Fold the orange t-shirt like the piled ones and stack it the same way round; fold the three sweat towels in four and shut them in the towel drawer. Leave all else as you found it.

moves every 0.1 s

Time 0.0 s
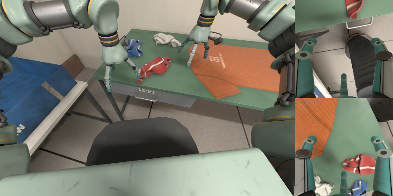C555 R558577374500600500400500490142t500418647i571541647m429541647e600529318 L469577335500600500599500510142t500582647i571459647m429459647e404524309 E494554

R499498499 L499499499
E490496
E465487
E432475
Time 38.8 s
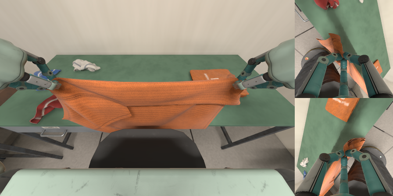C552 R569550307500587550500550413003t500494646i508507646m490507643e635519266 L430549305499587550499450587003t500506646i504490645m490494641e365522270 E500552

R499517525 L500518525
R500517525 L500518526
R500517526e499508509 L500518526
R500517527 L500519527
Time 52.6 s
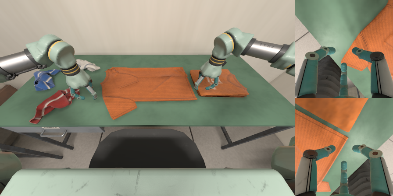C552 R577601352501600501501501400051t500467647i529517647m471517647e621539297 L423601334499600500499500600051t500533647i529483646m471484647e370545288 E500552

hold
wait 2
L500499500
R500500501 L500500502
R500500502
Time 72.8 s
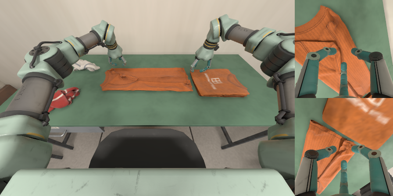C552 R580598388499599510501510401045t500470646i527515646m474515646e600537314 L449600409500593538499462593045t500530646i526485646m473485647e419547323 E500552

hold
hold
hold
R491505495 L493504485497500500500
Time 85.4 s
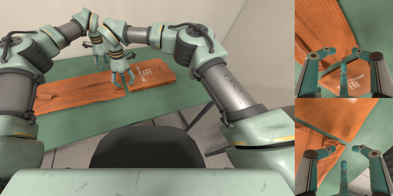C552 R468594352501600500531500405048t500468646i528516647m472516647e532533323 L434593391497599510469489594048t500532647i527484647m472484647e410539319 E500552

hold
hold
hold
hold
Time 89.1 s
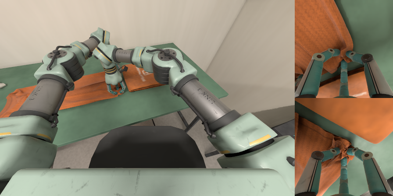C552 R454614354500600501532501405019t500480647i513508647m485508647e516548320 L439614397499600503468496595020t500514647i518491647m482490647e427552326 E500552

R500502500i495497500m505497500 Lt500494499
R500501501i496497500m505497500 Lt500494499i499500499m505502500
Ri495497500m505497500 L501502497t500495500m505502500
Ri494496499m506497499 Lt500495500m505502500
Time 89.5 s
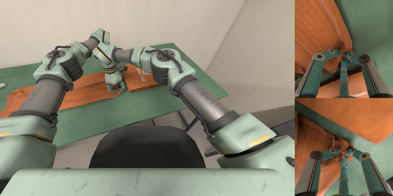C552 R454614354500600500532500405014t500479646i510506648m489506648e515548319 L439614397499600504468496595014t500509647i517491646m485492647e426552325 E500552

Ri494496499m506497499 L501502496t500494500m505502500
R501502500i498498499m507497499 Lt500492496i492504497m509505496
Rt500512495i483490488m517491489 Lt500480487i476513486m524514484
Rt500524488i469482474m531484475 Lt500470477i464520472m536520469
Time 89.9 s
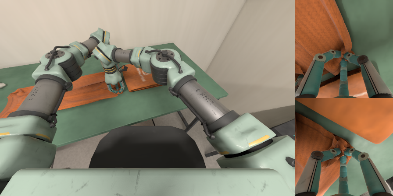C552 R454614354500600500532500405006t500484644i509502647m492501646e514548319 L439614397499600504468496595006t500505646i512492645m489493646e425552325 E500552

Rt500530481i460479460m538480461 Lt500468475i465521468m537522465
Ri461481462m537482463 Li466521469
hold
Rt500525483
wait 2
R502495499501500500500 L501496498501500500500
R502489499502500501500 L501490498
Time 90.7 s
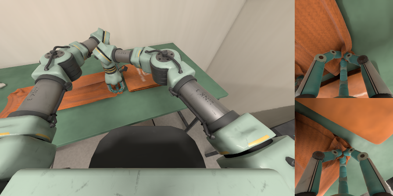C552 R454614354500600500532500405003t500486644i508501646m493500646e514548319 L439614397499600504468496595005t500505646i511492644m490493646e425552325 E500552

R502482499503500501500 L501483498502500499500
R501477499503500501500 L501477498503501499500
R501474498503500501500 L501473497504501499500
R501472498503500501500 L500472498504500499500
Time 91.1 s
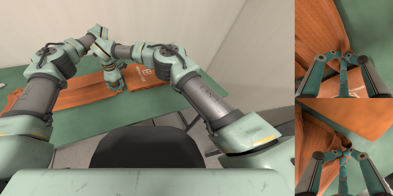C552 R454608354499600503532504405003t500486644i508501646m492500646e517543319 L439608396500600507468494595005t500505646i511492644m490493646e421548324 E500552

R502472499503500501500 L501471499504500499500
R503471501504500501500 L502471500504500499500
R505470501504500502500 L504469501504500499500
R506467502505500502500 L505467502504500499500
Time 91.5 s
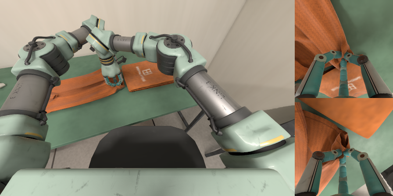C552 R454599355498600507532508405003t500486644i508501646m492500646e519537319 L439599397501599511468490594005t500505646i511492644m490493646e418543322 E500552

R507465503505500502500 L506465503505500499500
R508464504505500502500 L507464504505500499500
R508464504504500501500 L508464504505500500500
R509465505504500501500 L508465505505500500500
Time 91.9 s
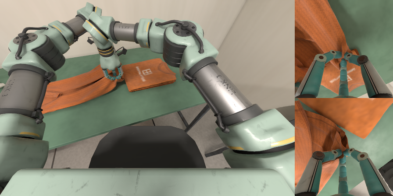C552 R456588356496599513532513406003t500486644i508501646m492500646e523530319 L441588399502599516468485594005t500505646i511493644m490493646e419537322 E500552

R509466505504500501500 L509466505505500500500
R509467505505500502500 L509467505505500499500
R509470504505500502500 L508469504505500499500
R508473504505500502500 L507473503505500499500
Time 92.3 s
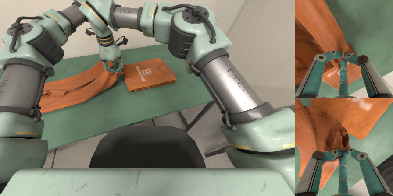C552 R458578359494598518531519407003t500486644i508501646m492500646e526523319 L443578402503598522468480593004t500505646i511493644m490493646e422532322 E500552

R507478503505500502500 L507477502505500500500
R505482502504500501500 L505482502505500500500
R504488501503500501500 L504487501
hold
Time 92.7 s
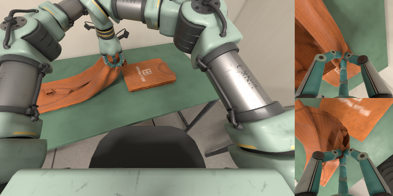C552 R460572360493597522531523408003t500486644i508501646m492500646e529519318 L445572403503596527468476592004t500505646i511493644m490493646e422529321 E500552

hold
hold
hold
hold
B501498500
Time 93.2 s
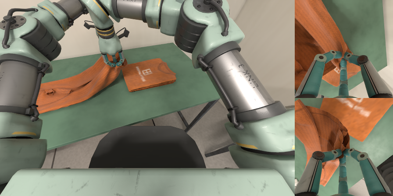C552 R460571360492597523531524408003t500486644i508501646m492500646e529519318 L445571403503596527468475591004t500505646i511493644m490493646e422529321 E500552

B503491500
B506480500
B510468499
R507498500 B514458499
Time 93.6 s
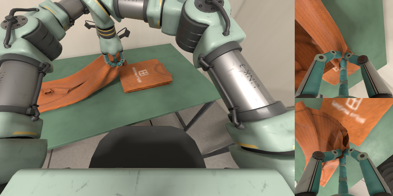C552 R461571361493597523531524408003t500486644i508501646m492500646e529519318 L446571404504596527468475591004t500505646i511493644m490493646e422529321 E500552

B517449499
B519443500
B520440500
B521439499
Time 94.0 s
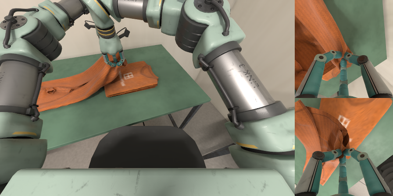C552 R460571360492597523531524408003t500486644i508501646m492500646e526519317 L445571403503596527468475591004t500505646i511493644m490493646e419529320 E500552

B520441499
B518445499
B516451499
B514459500
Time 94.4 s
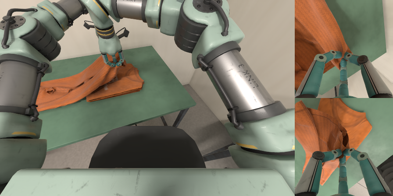C552 R460571360492597523531524408003t500486644i508501646m492500646e526519317 L445571403503596527468475591004t500505646i511493644m490493646e418529320 E500552

B510469500
B506481500
hold
hold
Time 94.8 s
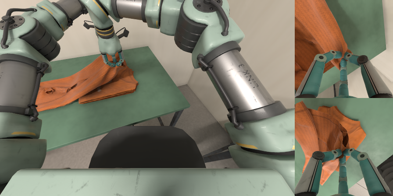C552 R459571360492597523531524408003t500486644i508501646m492500646e528519318 L444571403503596527468475591004t500505646i511493644m490493646e420529320 E500552

hold
hold
hold
hold
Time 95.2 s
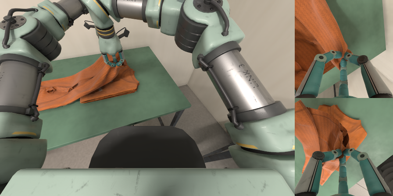C552 R460571360492597523531524408003t500486644i508501646m492500646e529519318 L445571403503596527468475591004t500505646i511493644m490493646e422529321 E500552

hold
hold
hold
hold
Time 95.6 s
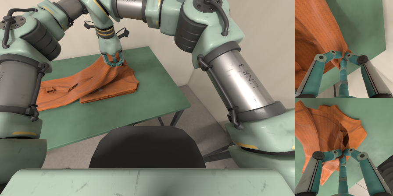C552 R460571360492597523531524408003t500486644i508501646m492500646e529519318 L445571403503596527468475591004t500505646i511493644m490493646e422529321 E500552

hold
hold
R502499499 L502499498
hold
R502500499 L502500498
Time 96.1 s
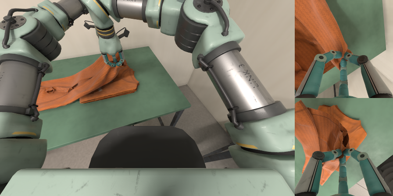C552 R460571360492597523531524408003t500486644i508501646m492500646e529519318 L445571403503596527468475591004t500505646i511493644m490493646e422529321 E500552

R505504499499500500500 L505504498
R509510499 L509510498
R512516499498500500500 L512516499
R515520500498500499500 L515520499
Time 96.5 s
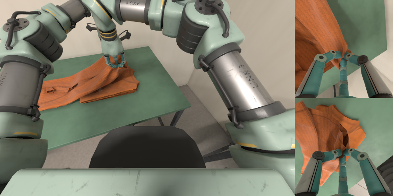C552 R462574360493597522531523408003t500486644i508501646m492500646e531521319 L447574403503596527468475591004t500505646i511493644m490493646e422530322 E500552

R517523500498500499500 L516523500
R517525499498500499500 L517525500
R517526499498500499500 L516525500
R515526499497500499500 L516526499
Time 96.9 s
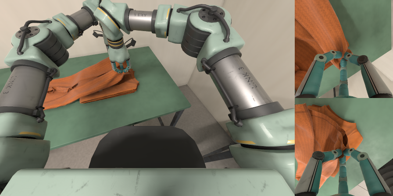C552 R467582361494598519531520407003t500486644i508501646m492500646e536525322 L452583404503596527468475591004t500505646i511493644m490493646e424535323 E500552

R513525499 L513525499501499500500
R511524498497500500500 L511524498
R508524498 L508523498500499500500
R506524498497500499500 L505523498499500500500
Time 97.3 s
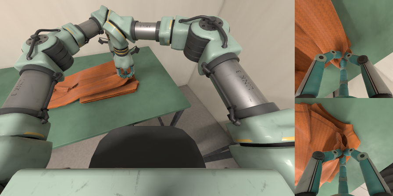C552 R470591360494598516531517407003t500486644i508501646m492500646e539530324 L456591404503596528467475591004t500505646i511493644m490493646e424540324 E500552

R504524499497500499500 L504524498
R503523499497500499500 L503524498499500500500
R503522498497500499500 L503523498499500500500
R503520498 L502520498499500500500
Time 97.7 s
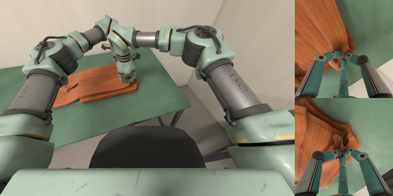C552 R471599360496599513532514406003t500486644i508501646m492500646e539535325 L457599404503597526467476591004t500505646i511493644m490493646e425545324 E500552

R502517498498500499500 L502517498499500500500
R502513499498500499500 L502513498499500500500
R501508499
L501504498499500500500
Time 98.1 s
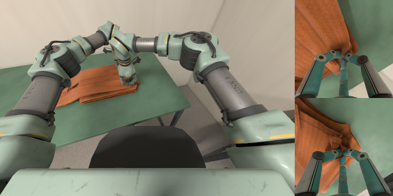C552 R472604360497599511532511406003t500486644i508501646m492500646e538538325 L457604404503597525467477592004t500505646i511493644m490493646e426548325 E500552

hold
Li467520470
hold
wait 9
R502499496499500500500 L502500496499500500500
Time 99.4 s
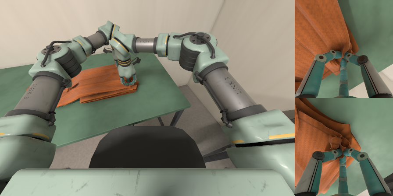C552 R472605360497599510532511406003t500486644i508501646m492500646e538539325 L457604404503597525467478592004t500505646i511493644m490493646e426548325 E500552

R503498494498500500500 L503499493498500500500
R504497493497500499500i462482463 L504497492497500501500
R505497493497500499500i462482464m537483465 L504496491497500501500t500469476i467520471m535521467
R504497493t500516490i473488477m526489477 L504496493t500481485i477515482m525516479
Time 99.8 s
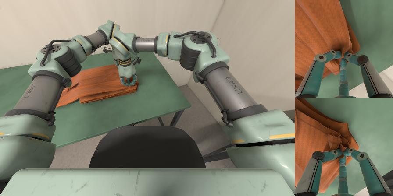C552 R472604358498600508532508406003t500486644i508501646m492500646e538538325 L457604403502597522467480592004t500505646i511493644m490493646e427547325 E500552

R504498494t500498499i497502495m502503495 L503496495498500500500t500505497i498503497m503503495
R503498496t500485503i516513501m483514501 L502497498t500523500i514493502m485492501
R503498497t500481504i520515502m480516502 Lt500525501i517490503m482489502
Ri521513503m480514503 L501498500t500520501i517489503m483489503
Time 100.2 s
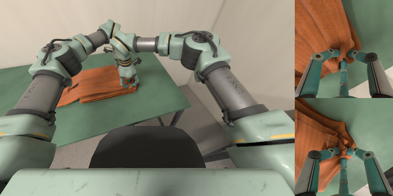C552 R473604357498600507532507405030t500474646i519511646m481511646e539538325 L458603402502598520467481593032t500525646i521489645m480489646e428546325 E500552

R502498497t500495501i509506501m491506501 L501498500t500507500i508495501m492495501
R502499497i502501500m498501500 L501498500i504497500m498499500
L500498500i500499500m501501500
R502499498m501499500 L500498500t500495499i493504499m508505498
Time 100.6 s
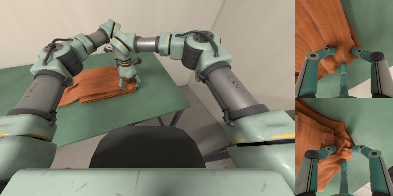C552 R474604357498600507532507405047t500468647i528516647m472516647e539538325 L458603403502598520467482593047t500532646i527484646m473484646e429546325 E500552

R502499498 L500498501t500490497i486508496m514508495
Lt500487496i484510494m516509493
R502498498 L501498500t500493498i491505497m508505497
R502498498 L501498500t500498501i499501501m501501501
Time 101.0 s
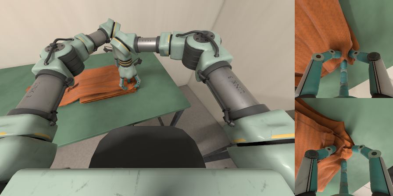C552 R474604356498600507532507405047t500469647i527516647m473516647e540538325 L458603403502598520467482593017t500520643i512493642m488493641e430546326 E500552

R502498498 Lt500501502i503499503m497498503
Lt500502502i503498503m497498503
R502498497 L501498499
R502495497 L501495498i502499501m498499502
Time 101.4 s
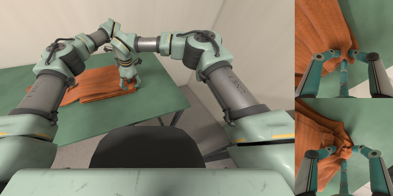C552 R474604356498600507532507405047t500469647i527516647m473515647e540537325 L458603404502598520467481593023t500522645i515491645m485491644e431546326 E500552

R501491497 L500491497
R501484498 L500485495
R501479498 L499481494t500501501i501499501m499499501
R501475498 L498478493i501499501
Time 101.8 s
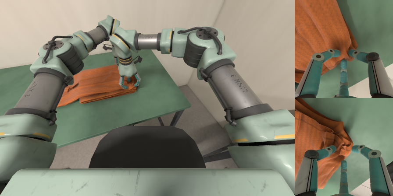C552 R474600356498600507532507405047t500469647i527516647m473515647e541535325 L458599403502598521467481593025t500523646i517490645m483490646e430544325 E500552

R501474497 L497477492t500504501i506496501m494496501
R500473497 L495475492t500508500i510495500m490495500
R500473496 L492475490499500501500t500507500i509495500
R500472496 L487473489m495497500
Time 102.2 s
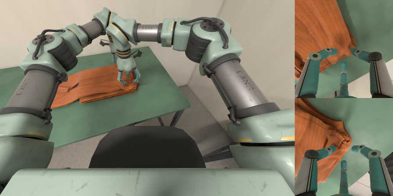C552 R474592355498600507532507405047t500469647i527516647m473515647e540529324 L456592401502598520467481593042t500530646i525486646m475486646e427539324 E500552

R500472495 L484472487499500502500
R500472495 L481472487499500502500
R500474495 L481473487498500502500
R500477496 L482477488
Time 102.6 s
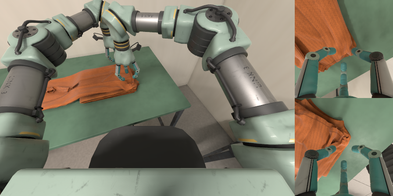C552 R474583354498600507532507406047t500469647i527516647m473515647e540524322 L450583398500598519468482593046t500531646i527484646m474485647e421534322 E500552

R500482496 L486481490498500501500
R501488497 L491487493
R501493498
hold
